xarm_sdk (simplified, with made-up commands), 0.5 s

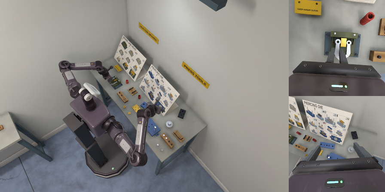R 437 -311 1208, 65 20 -73, 29 -96 0, 110. L 477 338 912, 33 -5 -94, -17 -99 0, 14. Base. Camera -188 -745 2591, 38 35 -85, 69 -72 1
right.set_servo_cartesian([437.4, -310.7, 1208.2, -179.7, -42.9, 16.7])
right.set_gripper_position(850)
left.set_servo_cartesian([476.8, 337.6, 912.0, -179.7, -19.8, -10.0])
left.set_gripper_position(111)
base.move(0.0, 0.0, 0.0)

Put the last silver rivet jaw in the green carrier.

right.set_servo_cartesian([437.2, -310.6, 1208.2, -179.8, -42.9, 16.8])
left.set_servo_cartesian([476.8, 336.7, 905.7, -180.3, -19.8, -10.8])
left.set_gripper_position(3)
